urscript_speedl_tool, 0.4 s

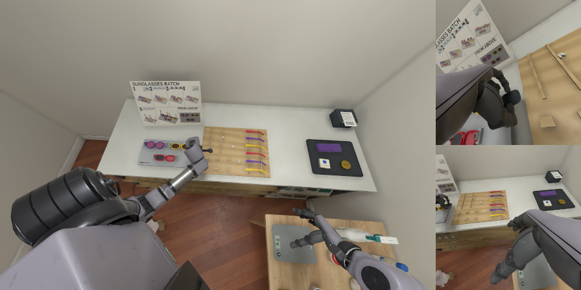R 267 583 -40, -57 82 -4, 44 34 83, 96, tips 15 -12 123, 26 105 124, 5 106 125, -16 106 122, -40 102 103. L -124 836 368, 0 100 2, 23 2 -97, 14, tips 15 -25 109, 23 -65 109, 5 -45 64, -12 -43 57, -28 -40 52. Base. Head 46 65. Camera 1727, 0 91 42, 100 0 0

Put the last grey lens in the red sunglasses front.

speedl(in_tool([0.000, 0.000, 0.000, 0.00, 0.00, 0.00]), a=5) # right
rq_move(0) # right
set_thumb([0.000, 0.000, 0.000]) # right
set_index([0.000, 0.000, 0.000]) # right
set_middle([0.000, 0.000, 0.000]) # right
set_ring([0.000, 0.000, 0.000]) # right
set_little([0.000, 0.000, 0.000]) # right
speedl(in_tool([0.000, 0.000, 0.000, 0.00, 0.00, 0.00]), a=5) # left
rq_move(255) # left
set_thumb([0.000, 0.000, 0.000]) # left
set_index([0.000, 0.000, 0.000]) # left
set_middle([0.000, 0.000, 0.000]) # left
set_ring([0.000, 0.000, 0.000]) # left
set_little([0.000, 0.000, 0.000]) # left
set_base([-0.007, 0.029, 0.073])
set_head([0.00, 0.00])
